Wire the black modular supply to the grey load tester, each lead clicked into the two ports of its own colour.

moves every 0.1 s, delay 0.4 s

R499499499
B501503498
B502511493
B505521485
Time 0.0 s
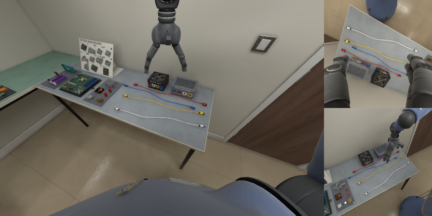C551 R506567366501600500400501499152t500408677i515590678m485590678e607459329

B508532477
B511542471
B513551465
B514557460
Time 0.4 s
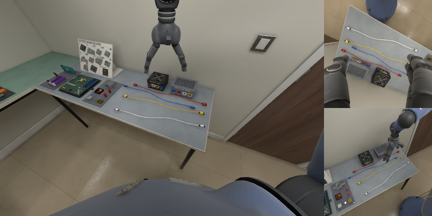C551 R505567366500600500400500499152t500408677i515590678m485590678e605460330

B516562457
B517565455
B518566453
R499499499 B517566454
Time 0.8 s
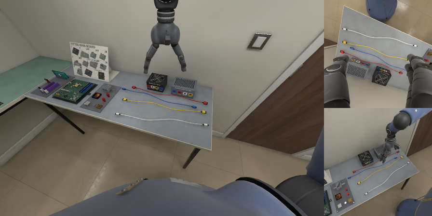C551 R505567367501600500400501499152t500408677i515590678m485590678e607460331

B516563456
B515559459
B514553463
B512545469
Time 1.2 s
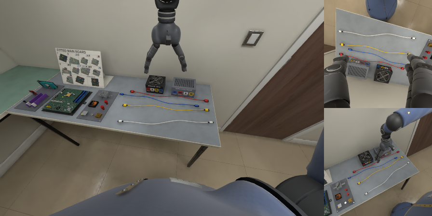C551 R506567367501600500400501499152t500408677i515590678m485590678e609460331

B509535475
B506525483
B503514490
hold
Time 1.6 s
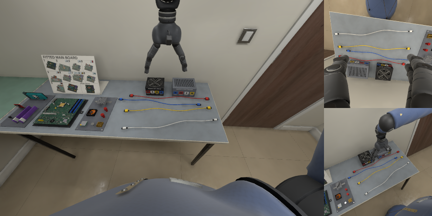C551 R506567366501600500400501499152t500408677i515590678m485590678e609460330

hold
hold
hold
hold
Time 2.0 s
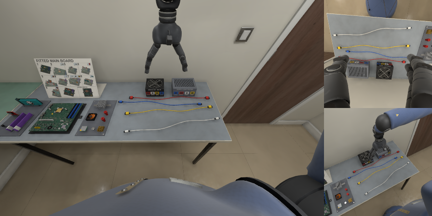C551 R507567366501600500400501499152t500408677i515590678m485590678e609460329

hold
hold
hold
hold
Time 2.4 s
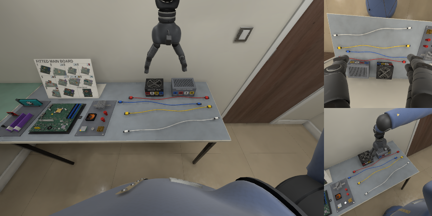C551 R506567366501600500400501499152t500408677i515590678m485590678e607460329

hold
hold
hold
hold
